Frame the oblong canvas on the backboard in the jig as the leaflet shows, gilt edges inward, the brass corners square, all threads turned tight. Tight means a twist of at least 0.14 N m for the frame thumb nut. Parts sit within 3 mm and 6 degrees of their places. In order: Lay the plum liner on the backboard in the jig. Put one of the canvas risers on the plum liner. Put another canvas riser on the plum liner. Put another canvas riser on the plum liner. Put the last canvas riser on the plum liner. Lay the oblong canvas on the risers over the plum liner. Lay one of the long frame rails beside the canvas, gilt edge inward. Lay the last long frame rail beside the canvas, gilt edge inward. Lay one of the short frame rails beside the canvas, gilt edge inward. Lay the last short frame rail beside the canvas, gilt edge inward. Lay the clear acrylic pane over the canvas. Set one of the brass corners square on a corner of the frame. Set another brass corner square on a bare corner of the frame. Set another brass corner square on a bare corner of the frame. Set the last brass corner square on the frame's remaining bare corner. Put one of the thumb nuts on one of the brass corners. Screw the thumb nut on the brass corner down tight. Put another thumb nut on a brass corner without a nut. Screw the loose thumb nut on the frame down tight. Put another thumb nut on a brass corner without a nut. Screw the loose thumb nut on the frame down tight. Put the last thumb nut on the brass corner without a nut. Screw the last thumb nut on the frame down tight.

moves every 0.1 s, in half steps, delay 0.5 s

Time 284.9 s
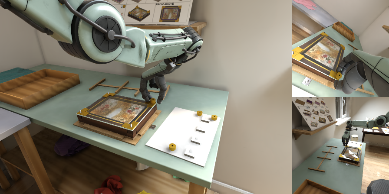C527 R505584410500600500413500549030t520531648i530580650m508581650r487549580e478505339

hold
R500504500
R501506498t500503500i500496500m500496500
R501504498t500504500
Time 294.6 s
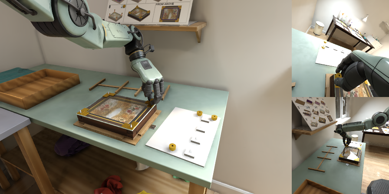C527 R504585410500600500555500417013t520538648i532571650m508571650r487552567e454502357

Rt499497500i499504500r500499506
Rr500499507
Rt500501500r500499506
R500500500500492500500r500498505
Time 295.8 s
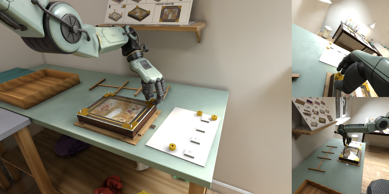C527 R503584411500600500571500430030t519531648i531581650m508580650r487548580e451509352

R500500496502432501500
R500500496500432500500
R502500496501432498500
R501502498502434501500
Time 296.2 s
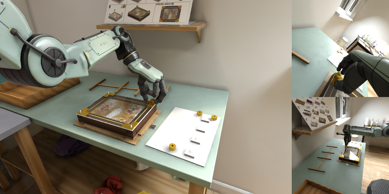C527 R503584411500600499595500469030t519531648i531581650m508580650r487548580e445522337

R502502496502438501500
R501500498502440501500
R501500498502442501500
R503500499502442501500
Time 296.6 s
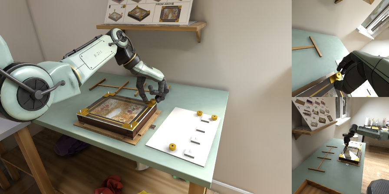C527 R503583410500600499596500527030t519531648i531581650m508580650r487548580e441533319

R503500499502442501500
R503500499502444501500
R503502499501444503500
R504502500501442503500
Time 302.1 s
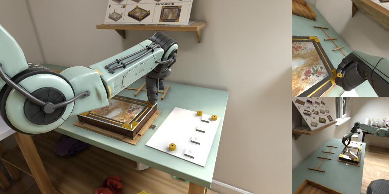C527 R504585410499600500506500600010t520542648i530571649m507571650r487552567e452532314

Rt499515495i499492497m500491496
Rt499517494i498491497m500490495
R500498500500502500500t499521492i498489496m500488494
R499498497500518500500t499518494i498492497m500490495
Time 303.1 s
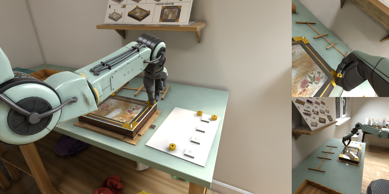C527 R504585410500600500530500596010t520541648i531571649m508571649r487552567e447534311

R502498501498550499500
R502498501498534499500
hold
hold
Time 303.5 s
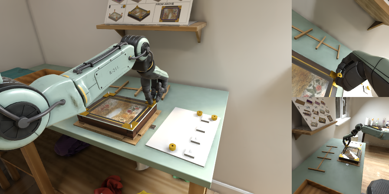C527 R504585410500600500563500577010t520542648i531571649m507571649r487552567e443535311

R499498497500520500500
R497498496500542500500
R496498498500550500500
R496498498498552499500
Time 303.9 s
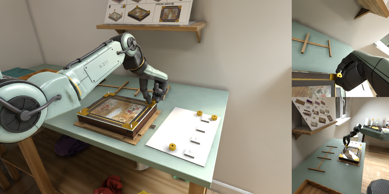C527 R504585410500600500583500555010t520541648i531570649m507570649r487552567e442534314

R496498498497550501500
R498498499499550502500
R501498498500550500500
R501498498498548499500
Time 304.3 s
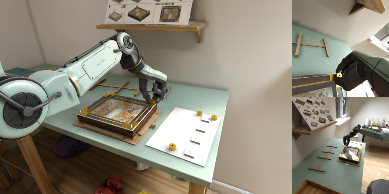C527 R504585410500600501591500541010t520542648i531571650m507570649r487552567e441534316

R501498498497530501500
hold
Rt499520493i498490496m500488494
Rt499522492i498489496m500487494
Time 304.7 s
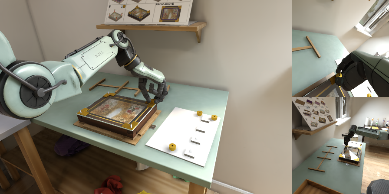C527 R504585410500600501600500498010t520542648i531571650m507570649r487552567e442529327

Rt499523491m500486493
hold
R499498497500502500500
R498498499500522500500
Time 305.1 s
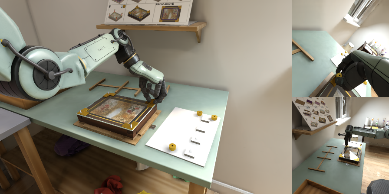C527 R504585411500600500598500480010t520542648i531571650m507570649r487552567e443526331

R497498501500542500500
R497498501500548500500
R497498501500550500500
R497498501499550502500
R499498502499550502500
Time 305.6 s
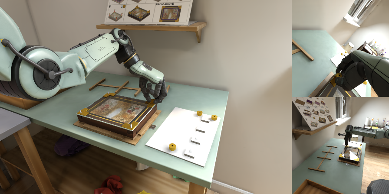C527 R504585410500600500598500479010t520541648i531570649m509570649r487552567e443526332

R500498500499546502500
R501498498499542502500
R501498498500532500500
Rt499516495i498493498m499489495
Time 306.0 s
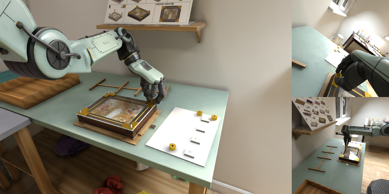C527 R504585411501600500582499442010t519541648i531570649m509571649r487552567e448515346

Rt499515495i498494498m499490495
Rt500517494i498493497m499489494
Rt500520493i498491497m499488494
Rt501523491i498490496m499487493
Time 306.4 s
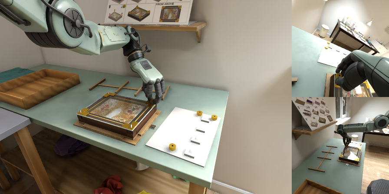C527 R504585411500600500558500418010t519541648i531570649m509570649r487552567e454502357

Rm499487494
Rt500511496i499495498m499494497
Rt500499500i500501500m500500501
Rm500501500
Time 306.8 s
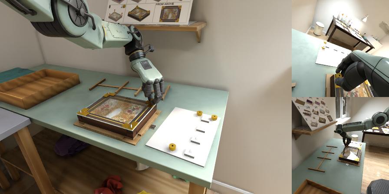C527 R504585411501600500555499417010t519541648i531570649m508570649r487552567e454502357

Ri500501500
Rt499500500i500501500m500501499
Rt500499500i500501500m500502500
Rt500495500i499506500m500506500r500499501
Rt500492500i499509500m500508500r500498506
Rt500494500r500497508
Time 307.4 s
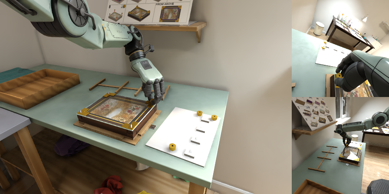C527 R504585410500600500555499417014t520539648i531572649m508572650r487552567e454502357

Rt500498500i500503500r500498508
R499500502500488500500m500501501r500499506
R496498503502472501500
R495498502500462500500r500500502
R496498500500454500500
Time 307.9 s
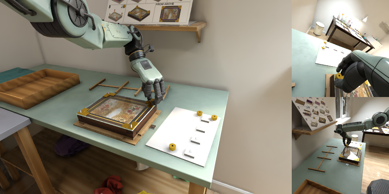C527 R504585410500600500555500417028t519532648i531580649m508579649r487550571e454502357

R496498498500446500500
R499498497500442500500
R499498497501438498500
R500498496501434498500
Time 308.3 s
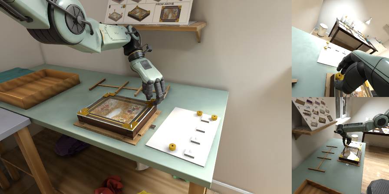C527 R504584411500600500564500423030t519532648i531581650m508581650r487549578e452507353

R500500496500432500500
R500500496502432501500
R499502497503434499500
R502502496503434499500
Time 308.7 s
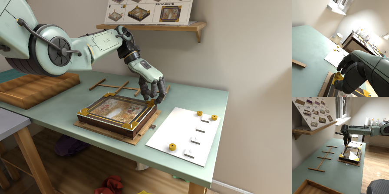C527 R503584411499600500591500459030t519532648i531581650m508581650r487549579e444523337

R502500496502436501500
R502500496502438501500
R503500499502440501500
R503500499502442501500
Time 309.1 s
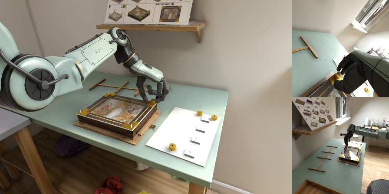C527 R503583410500600499599500510030t519532648i531581650m508581650r487549579e441532321

R501502498502442501500
R503502499502442501500
R504500500502444501500
R505500503501444503500
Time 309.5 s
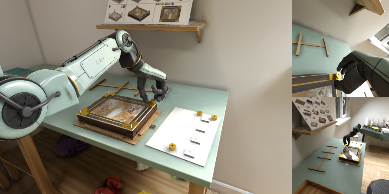C527 R503583409500600499583500556030t519532648i531581650m508581650r487549579e442535312

R504500506499444502500
R502500505499464502500
hold
R500500500502498501500
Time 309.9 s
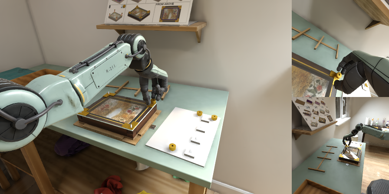C527 R504583409501600500555500584030t519532648i531581650m508581650r487549579e444535310

hold
hold
hold
hold
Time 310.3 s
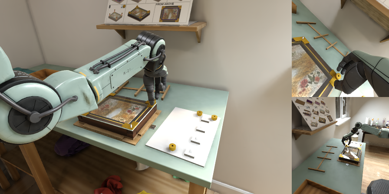C527 R504584410500600500520500598030t519532648i531581650m508581650r487549579e450533312

hold
R500502500
hold
hold
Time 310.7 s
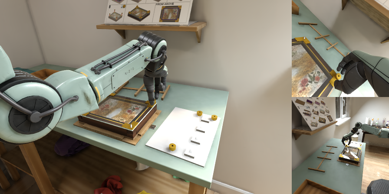C527 R504583410500600500519499598030t519532648i531581650m508581650r487549579e450533312

hold
R498504499t500502501i500498501m500496500
R498508499t500503501i500496501m500494500
R498506499t500504500i500495500m500494500
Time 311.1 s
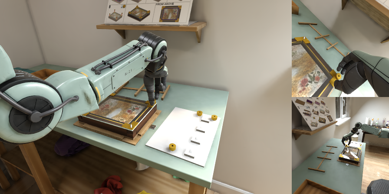C527 R504584410500600500520500598030t519532648i531581650m508581650r487549579e450533312

Rt500505500i500493500m500494500
Rt500505500i500494500m500494500
Rt500505500i500494500m500499500
Rt500505500i500493500m500500499
Rt500504499i499497499m500496498
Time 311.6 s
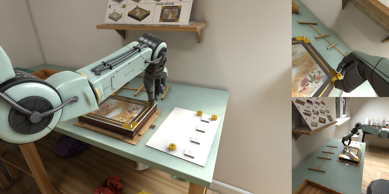C527 R504585410500600500520500598023t519534649i531577650m508575650r487549579e449533312

Rt501512496i499494497m499491497r500500498
Rt502517494i498492496m499488496r500500496
Rm499490496
R501500498500504500500i498492497m500490496r500500497
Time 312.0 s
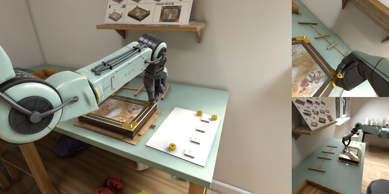C527 R504585410500600500519500598014t519539649i531572651m508573651r487549579e449533312

R499498497500522500500r500500497
R497498496500542500500r500500497
R497498496500550500500t501518494i498490497m499489495r500501497
R497500496500552500500t502520493i498489496m499488494r500501497
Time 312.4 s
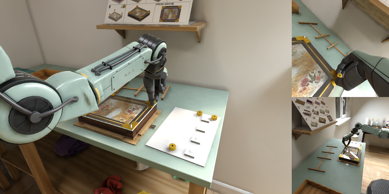C527 R504585410500600500519500598010t519541648i531570650m508571650r487549576e449533312

R497500496500552500500t502522492i498487495m499487494r500501497
R496498498498550499500r500501497
R498498499498550499500
R500498500500548500500r500501498
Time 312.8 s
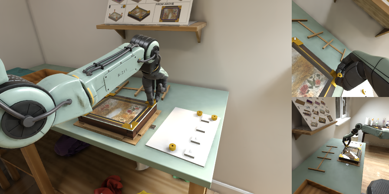C527 R504585410500600500540500592010t520541648i531571650m508571650r487549573e447534311

R500498500500530500500
hold
Rt501518493i497490496m500489495r500501500
Rt500516495i497491497m500490496
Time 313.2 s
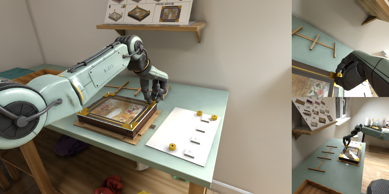C527 R504585410500600500575500566009t520542648i532570650m507571650r487550568e442535312

Rt501518494i497490497m500489496
Rt501521493i498488496m500488495
R499498497500504500500t502524491i498486495m499486494
R497498496500522500500t502526490m499485493
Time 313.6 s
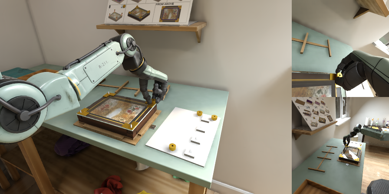C527 R504585410500600500583500556010t520541648i531570650m508571650r487552567e442535313

R496498498500542500500
R496500498500550500500i496486494
R496498498499552502500
R496498498497552501500
R496500498497552501500
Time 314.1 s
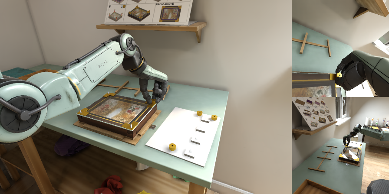C527 R504585410500600500587500550009t520542648i532570650m508571650r487552567e441534314

R498498499500552500500
R501498498500548500500
R501498498497530501500
R499498497
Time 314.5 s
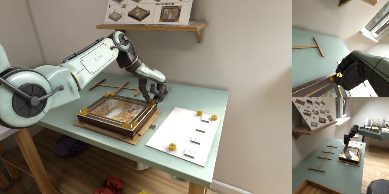C527 R504585410500600500599500513009t520542648i531570650m508571650r487552567e441531322

hold
hold
R496498498500522500500
R496498498500544500500
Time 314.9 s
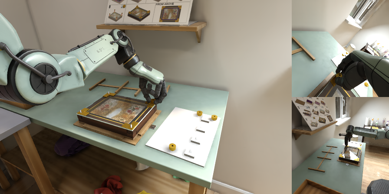C527 R504585411500600500598500480009t520542648i531570650m508571650r487552567e443526331

R496498500500550500500
R496498500499550502500
R498498499499552502500
R498500499499552502500
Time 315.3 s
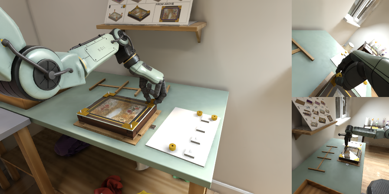C527 R504585411500600500596500473009t520542648i531570650m508571650r487552567e444525333

R499500497499548502500
R500500496500544500500
R498498495500532500500
hold
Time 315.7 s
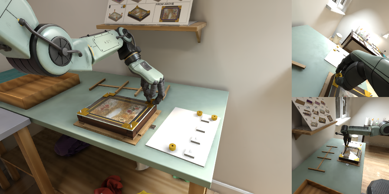C527 R504585411500600500579500439009t519542648i531570650m508571650r487552567e448515346

R497498496499504502500
hold
hold
R498498499500500500500t506527490i497488496
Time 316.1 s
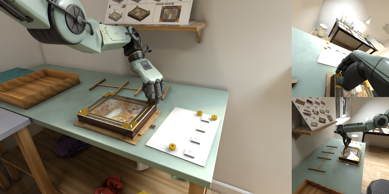C527 R504585411501600500557500418009t517541648i531569649m508571650r487552567e453503356

hold
hold
hold
R500500500500500500500
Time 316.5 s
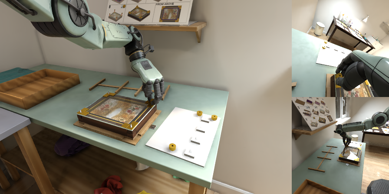C527 R504585411500600500556500417009t517541648i531569649m508571650r487552567e454502357

hold
Rt507527490i498487495
hold
Rt506524491i498488495m499486493
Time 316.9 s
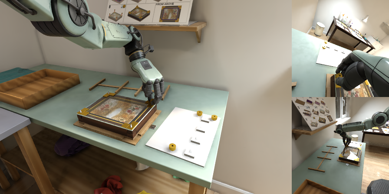C527 R504585411501600500556499417010t517541648i531569650m508571650r487552567e454501358

Rt502511497i498495498m500493497
Rt499500500i499501500m501500500
Rt500499500m500501500
Ri500501500
Rt500500499i500501500m500501500
Rt500499500i500502500m500502500
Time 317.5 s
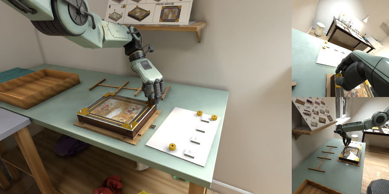C527 R504585411501600499557499418010t518541648i531569650m507571650r487552567e454501358

Rt501495500i499507500m500506500r500499502
Rt502491500i500511499m500510499r500498506
Rt502494500m500507499r500499506
Ri500503500m500502500r500499507
Rr500499506
Rr500498505
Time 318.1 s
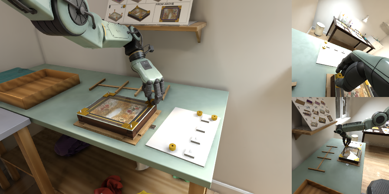C527 R504585411501600500556499417018t517537648i531574650m508575650r487552568e454501358

R498498499502490501500
R496498500501472503500
R494498499500462500500
R494498499501456498500
